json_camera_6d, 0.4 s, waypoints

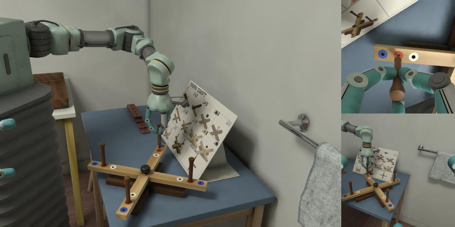R -330 42 634, 79 -17 59, 53 67 -51, 142, tips 0 -82 147, 71 41 147, -71 41 147. L -40 62 1187, -3 91 42, 35 40 -85, 7, tips 0 10 146, 10 -6 146, -12 -7 146. Base. Camera 1477, 2 -91 -42
{"right": {"position": [-0.330, 0.042, 0.634], "rotation": [0.310, -0.719, -0.623, 0.533, 0.673, -0.512], "gripper": 0.142, "thumb": [0.000, -0.082, 0.147], "index": [0.071, 0.041, 0.147], "middle": [-0.071, 0.041, 0.147]}, "left": {"position": [-0.040, 0.062, 1.187], "rotation": [0.937, -0.123, 0.328, 0.349, 0.398, -0.848], "gripper": 0.007, "thumb": [0.000, 0.010, 0.146], "index": [0.010, -0.006, 0.146], "middle": [-0.012, -0.007, 0.146]}, "base": [0.000, 0.000, 0.000]}

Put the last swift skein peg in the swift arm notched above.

{"right": {"position": [-0.330, 0.042, 0.633], "rotation": [0.310, -0.718, -0.623, 0.533, 0.674, -0.511], "gripper": 0.142, "thumb": [0.000, -0.082, 0.147], "index": [0.071, 0.041, 0.147], "middle": [-0.071, 0.041, 0.147]}, "left": {"position": [-0.040, 0.070, 1.190], "rotation": [0.937, -0.118, 0.330, 0.349, 0.401, -0.847], "gripper": 0.006, "thumb": [-0.002, -0.006, 0.137], "index": [-0.010, 0.004, 0.132], "middle": [0.012, 0.007, 0.129]}, "base": [0.000, 0.000, 0.000]}
